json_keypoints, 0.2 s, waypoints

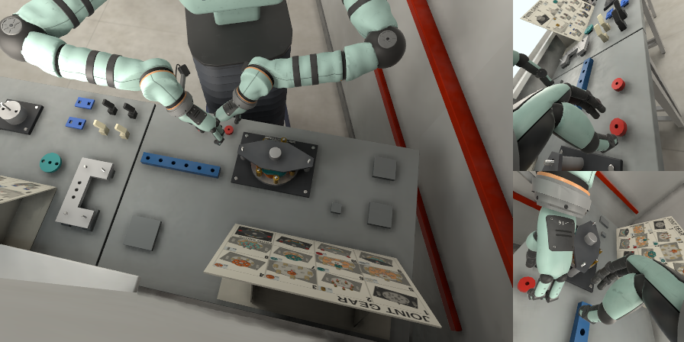R 423 -117 121, 0 0 -100, 64 76 0, 36, tips 13 15 104, 20 64 106, 5 63 106. L 361 -70 47, -1 0 -100, -33 94 0, 35, tips 13 -16 104, 20 -63 105, 5 -63 105. Base. Camera 851 -31 924, -36 2 -93, 13 99 -3
{"right": {"points": [422.6, -116.8, 240.6, 404.6, -138.4, 120.6, 440.5, -95.8, 120.5], "thumb": [12.8, 15.2, 104.3], "index": [19.7, 63.5, 105.7], "middle": [5.1, 63.5, 105.5]}, "left": {"points": [361.8, -69.9, 167.1, 352.1, -44.0, 47.2, 370.2, -95.9, 47.1], "thumb": [12.5, -15.6, 104.2], "index": [19.9, -63.0, 105.1], "middle": [5.4, -63.2, 104.9]}, "base": [0.0, 0.0, 0.000]}

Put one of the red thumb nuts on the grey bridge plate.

{"right": {"points": [422.7, -116.7, 240.7, 404.7, -138.2, 120.7, 440.5, -95.7, 120.6], "thumb": [12.8, 14.9, 104.7], "index": [19.7, 63.3, 105.7], "middle": [5.1, 63.2, 105.0]}, "left": {"points": [359.8, -74.3, 157.5, 349.6, -48.3, 37.6, 368.5, -99.9, 37.5], "thumb": [12.6, -15.3, 104.2], "index": [19.9, -63.1, 105.0], "middle": [5.5, -63.7, 104.9]}}
